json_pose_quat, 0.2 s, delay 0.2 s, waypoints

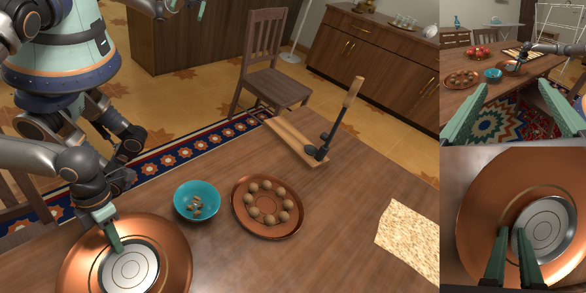R 373 -571 781, 24 -19 -95, 73 -61 31, 14. L 404 64 1112, 2 -97 -23, -98 -6 17, 80. Camera 542 -806 1362, 5 73 -69, 99 7 15
{"right": {"position": [0.373, -0.571, 0.781], "rotation": [0.140, 0.893, 0.422, 0.067], "gripper": 0.014}, "left": {"position": [0.404, 0.064, 1.112], "rotation": [0.472, 0.608, -0.495, 0.403], "gripper": 0.080}}

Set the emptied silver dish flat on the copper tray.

{"right": {"position": [0.370, -0.569, 0.796], "rotation": [0.139, 0.893, 0.422, 0.071]}}
